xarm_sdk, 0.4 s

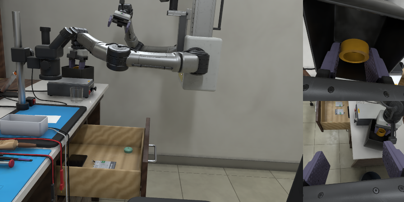R 462 -81 556, 13 81 -56, 97 2 25, 94. L 651 104 329, 8 0 -100, -95 31 -7, 46. Base. Camera 259 1511 565, -1 -96 -27, -100 -1 6
right.set_servo_cartesian([461.6, -81.4, 556.0, 155.8, -51.8, 110.6])
right.set_gripper_position(850)
left.set_servo_cartesian([651.2, 103.6, 329.2, -175.8, 1.6, -108.2])
left.set_gripper_position(415)
base.move(0.0, 0.0, 0.0)

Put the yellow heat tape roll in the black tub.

right.set_servo_cartesian([461.6, -81.5, 556.0, 155.8, -51.8, 110.6])
left.set_servo_cartesian([651.8, 106.3, 267.2, -179.8, 2.6, -107.9])
left.set_gripper_position(307)
